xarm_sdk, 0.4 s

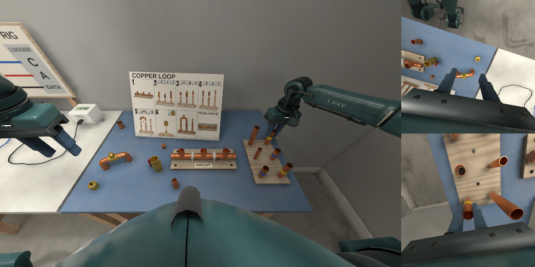R 490 -343 84, -1 2 -100, 3 100 2, 21. L 329 319 238, 1 0 -100, 0 100 0, 52. Base. Head -4 46. Camera 110 -6 502, 69 -5 -72, -7 -100 0
right.set_servo_cartesian([490.4, -342.7, 84.2, 178.7, -0.8, 178.5])
right.set_gripper_position(163)
left.set_servo_cartesian([328.7, 319.0, 237.6, 179.9, 0.3, 179.9])
left.set_gripper_position(403)
base.move(0.0, 0.0, 0.0)
head.move(-4.0, 46.0)

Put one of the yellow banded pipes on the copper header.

right.set_servo_cartesian([489.0, -328.7, 159.3, 178.7, -0.8, 178.5])
right.set_gripper_position(0)
left.set_servo_cartesian([328.5, 319.1, 237.6, 179.9, 0.3, 179.9])
base.move(-0.2, 0.2, 0.0)
